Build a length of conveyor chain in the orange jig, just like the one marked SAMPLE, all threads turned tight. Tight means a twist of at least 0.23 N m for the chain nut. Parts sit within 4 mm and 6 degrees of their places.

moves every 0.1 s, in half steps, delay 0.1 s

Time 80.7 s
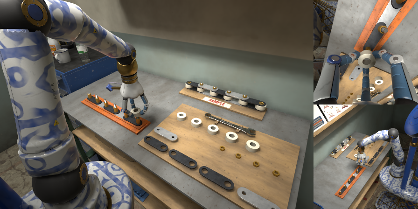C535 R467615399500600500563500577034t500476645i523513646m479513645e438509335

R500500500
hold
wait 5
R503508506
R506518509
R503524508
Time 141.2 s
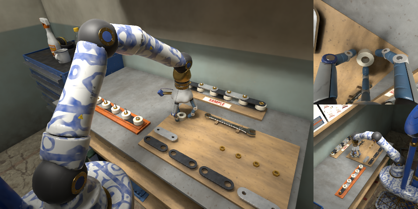C535 R517631409500600500563500578053t500466647i530517646m470517646e461529364

R500500500500500498500
hold
hold
Rt500503500i498499500m502499500
Rt500505500i496498500m504498500
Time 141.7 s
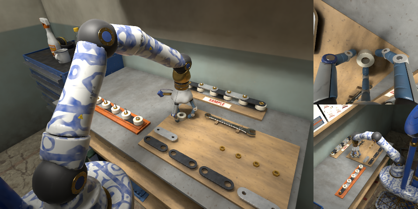C535 R517631409500600500563500578052t500466647i530517646m470517646e460529364

Rt500505500
Rt500505500i496498500m504498500
Rt500505500i496498500m504498500
Rt500505500i496498500m504498500
Rt500505500i496498500m504498500
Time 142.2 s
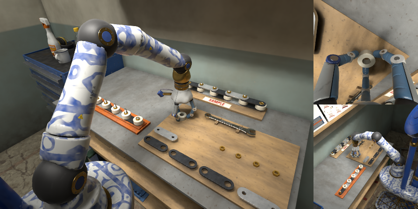C535 R517631409500600500563500578038t500474647i524514647m476514647e460529364

Rt500501500i499499500m501499500
Rt500511496i486491494m514492494
Rt500522489i473484484m527484484
Rt500529484i466480476m534480476
Rm533481477
Rt500526485i467481478m533481478
